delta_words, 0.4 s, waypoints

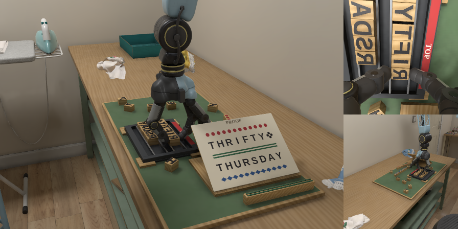R 9 436 823, 2 100 1, 93 -2 36, 26, tips 0 -27 176, 30 103 172, 0 23 178, -30 104 172. Camera 484, 0 41 91, 100 -1 0

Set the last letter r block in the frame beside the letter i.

R right 0 open 5t500497500i500500500m500503500r500500500
